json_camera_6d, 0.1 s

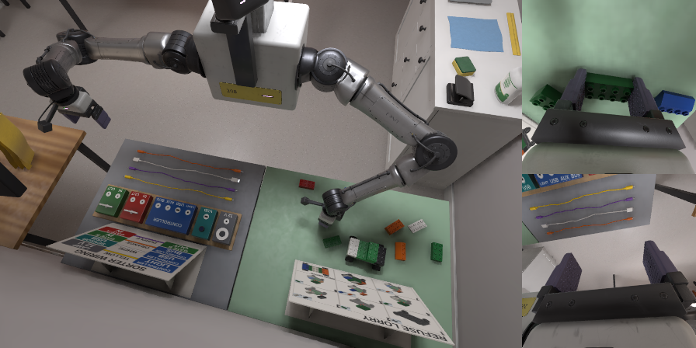R -526 -169 867, 7 42 90, -97 -18 16, 94. L 263 167 1111, 7 42 91, 50 -80 33, 63. Camera 1110, -7 -42 -90
{"right": {"position": [-0.526, -0.169, 0.867], "rotation": [-0.233, 0.886, -0.400, -0.970, -0.184, 0.158], "gripper": 0.094}, "left": {"position": [0.263, 0.167, 1.111], "rotation": [-0.862, -0.433, 0.265, 0.503, -0.798, 0.333], "gripper": 0.063}}

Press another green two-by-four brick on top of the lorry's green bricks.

{"right": {"position": [-0.526, -0.169, 0.867], "rotation": [-0.233, 0.886, -0.400, -0.970, -0.184, 0.158], "gripper": 0.094}, "left": {"position": [0.263, 0.167, 1.111], "rotation": [-0.862, -0.432, 0.264, 0.502, -0.798, 0.334], "gripper": 0.052}}
